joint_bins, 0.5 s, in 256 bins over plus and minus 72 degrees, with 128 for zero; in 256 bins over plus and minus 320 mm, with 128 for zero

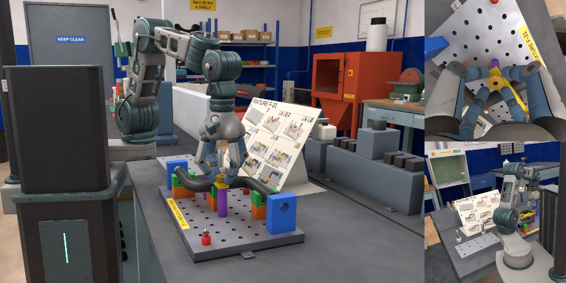R joints 92 51 19 95 0 66 -167, -257 -406 133, 1 0 -100, 91 41 1, 36, tips 0 -28 158, 28 0 157, 0 28 157, -28 0 157. Torso joints 579. Base. Camera -1079 -319 401, 97 -7 -22, -8 -100 -1

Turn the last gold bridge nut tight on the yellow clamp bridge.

128 128 128 128 128 128 128 36 128 130 128 126 128 128 128 124 128 132 128 128 128 128 128 128
